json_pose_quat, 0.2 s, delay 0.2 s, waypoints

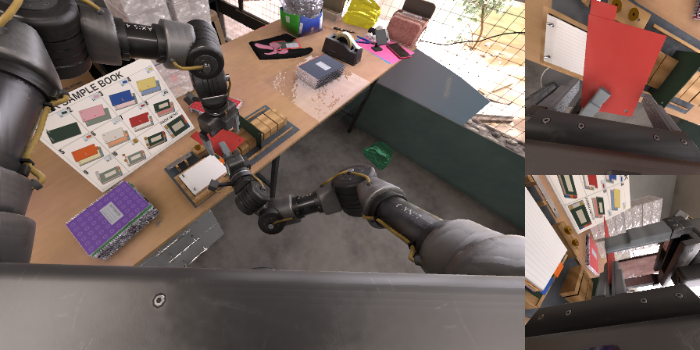R 543 140 908, 87 50 0, 0 1 100, 1. L 562 137 920, -1 0 -100, 82 -58 0, 110. Base. Camera 119 2 1427, 52 1 -85, 2 -100 0
{"right": {"position": [0.543, 0.140, 0.908], "rotation": [0.355, 0.354, 0.613, 0.610], "gripper": 0.001}, "left": {"position": [0.562, 0.137, 0.920], "rotation": [0.000, -0.888, -0.460, 0.004], "gripper": 0.110}, "base": [0.000, 0.000, 0.000]}

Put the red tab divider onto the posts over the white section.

{"right": {"position": [0.544, 0.140, 0.908], "rotation": [0.356, 0.356, 0.613, 0.609], "gripper": 0.000}, "left": {"position": [0.562, 0.137, 0.915], "rotation": [-0.001, -0.891, -0.453, 0.001], "gripper": 0.092}}
